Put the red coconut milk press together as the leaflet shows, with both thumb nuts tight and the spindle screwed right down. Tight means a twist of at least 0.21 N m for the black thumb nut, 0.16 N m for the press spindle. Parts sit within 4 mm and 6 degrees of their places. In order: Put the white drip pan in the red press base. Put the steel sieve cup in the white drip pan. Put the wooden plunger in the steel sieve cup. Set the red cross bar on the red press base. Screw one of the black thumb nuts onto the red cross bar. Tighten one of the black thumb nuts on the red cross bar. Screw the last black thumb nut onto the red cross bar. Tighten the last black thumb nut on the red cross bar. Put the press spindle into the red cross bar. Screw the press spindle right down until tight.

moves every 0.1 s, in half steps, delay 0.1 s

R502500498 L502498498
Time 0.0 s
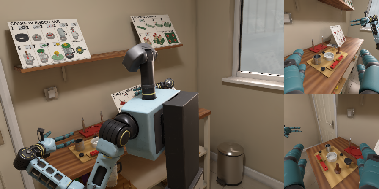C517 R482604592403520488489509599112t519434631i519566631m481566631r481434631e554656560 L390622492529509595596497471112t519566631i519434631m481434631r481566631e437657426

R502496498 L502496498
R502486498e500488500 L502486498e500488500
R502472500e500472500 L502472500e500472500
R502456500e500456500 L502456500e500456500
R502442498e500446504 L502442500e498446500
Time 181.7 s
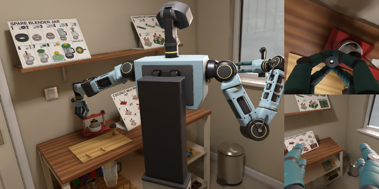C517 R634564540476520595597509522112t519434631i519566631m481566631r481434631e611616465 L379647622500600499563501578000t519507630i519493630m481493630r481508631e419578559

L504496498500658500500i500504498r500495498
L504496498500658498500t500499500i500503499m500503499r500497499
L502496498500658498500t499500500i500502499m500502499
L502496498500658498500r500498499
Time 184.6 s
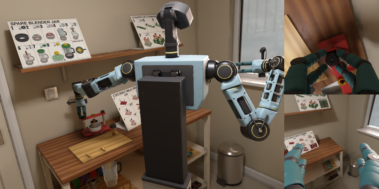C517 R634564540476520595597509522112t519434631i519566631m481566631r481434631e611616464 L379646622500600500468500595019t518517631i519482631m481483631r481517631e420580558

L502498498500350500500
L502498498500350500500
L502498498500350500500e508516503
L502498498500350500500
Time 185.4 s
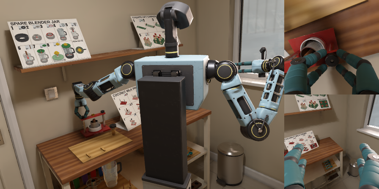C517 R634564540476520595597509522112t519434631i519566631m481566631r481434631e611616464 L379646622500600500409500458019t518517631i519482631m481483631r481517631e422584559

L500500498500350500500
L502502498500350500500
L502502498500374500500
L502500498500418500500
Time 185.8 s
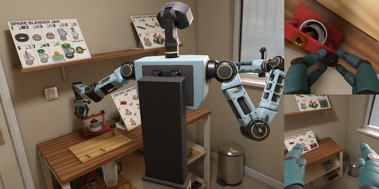C517 R634564540476520595597509522112t519434631i519566631m481566631r481434631e611616464 L379646622500600500470500405019t518517631i519482631m481483631r481517631e424587560

hold
hold
hold
hold
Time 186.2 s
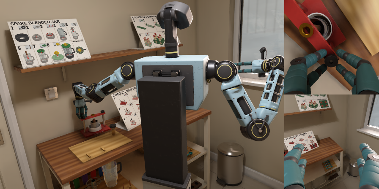C517 R634564540476520595597509522112t519434631i519566631m481566631r481434631e612616465 L379647622500600500496500400019t518517631i519482631m481483631r481517631e425588560

L502498498500502500500t500495500i500505500m500505500r500496500
L502498498500506500500
Lt500495500i500505500r500496500
L502498498500516500500t500495500i500505500m500502500r500496500
L502498498500554500500t500495500i500505500m500499500r500496500
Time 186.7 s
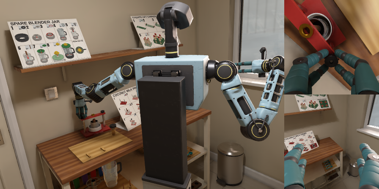C517 R634564540476520595597509522112t519434631i519566631m481566631r481434631e611616464 L380647622500600500494500400010t518513631i519487631m481486631r481514631e425588560

L502498498500600500500t500495500i500505500m500499500r500496500
L500498498500634500500t500494500i500505500r500495500
L500498498500650500500t500499499i500502499m500503499r500498499e492486497
L500498500500656500500t500497498i500507497m500508498r500493497
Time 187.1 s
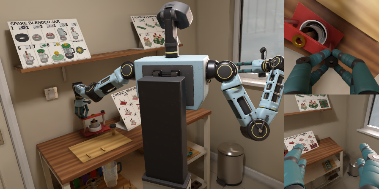C517 R634564540476520595597509522112t519434631i519566631m481566631r481434631e612616465 L380647622500600500453500412000t519507631i519491632m481485631r481512632e423586560

L500500500500658500500t500494496i500511494m500513495r500488494
L502498502500658500500i500512494m500513495r500486494
L502498500500654500500
L504498500500632500500t500494497
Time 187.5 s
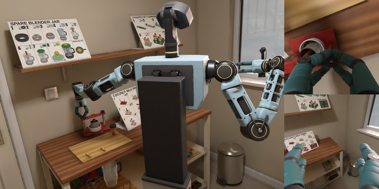C517 R634564540476520595597509522112t519434631i519566631m481566631r481434631e611616465 L379647622500600500402500479000t519506630i519494630m481489630r481511631e422584559

L502496498500606500500t499494497i500511495m500509496
L502496498500586500500r500489495e498498500
L502496498500576500500
L502496498500572500500
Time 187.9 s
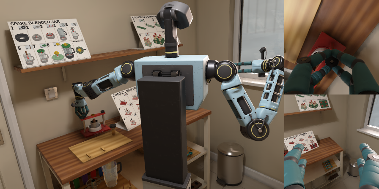C517 R634564540476520595597509522112t519434631i519566631m481566631r481434631e611616464 L379647622500600500410500544000t519505630i519494630m481492629r481509630e421582559

L502496500502572500500
L502496500502570500500t499496499i500507497m500504498r500493497
L504496498502570500500
L504496498500570500500i500508497m500505498
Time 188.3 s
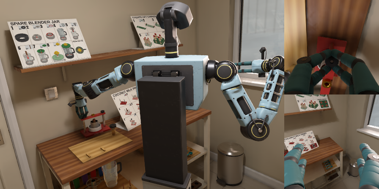C517 R634564540476520595597509522112t519434631i519566631m481566631r481434631e612616465 L379647622500600500434500576000t519505630i519494630m481492629r481508630e421581559

L504496498500572500500
L504496498500572500500t499495498i500509496m500507497r500491496
L504496498500572500500t499494497i500511495m500508496r500490495
L504496498500570500500t499493497i500512494m500509496r500488495
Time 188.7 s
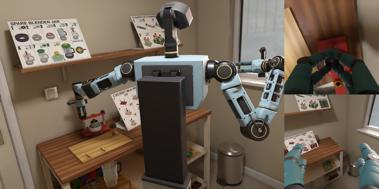C517 R634564540476520595597509522112t519434631i519566631m481566631r481434631e612616465 L379647622500600500469500595000t519505630i519493631m481492630r481509630e420580558

L504496498500570500500
L504496498500570500500
L504496498500572500500
L504496498500572500500
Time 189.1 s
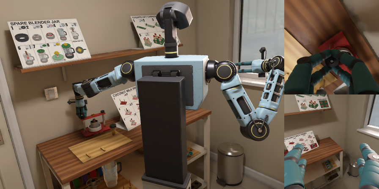C517 R634564540476520595597509522112t519434631i519566631m481566631r481434631e612616465 L379647622500600500508500600000t519505630i519493630m481492629r481508630e419579558

L504496498500572500500
L504496498500572498500e502500502
L504496498500570498500
L504496498500570500500
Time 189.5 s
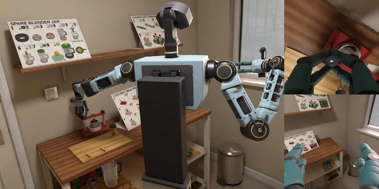C517 R634564540476520595597509522112t519434631i519566631m481566631r481434631e612616465 L379647622500600500546500589000t519505630i519493630m481492629r481507630e419578558

L504496498500570500500
L504496498500572500500
L504496498500572500500
L504496496500572500500
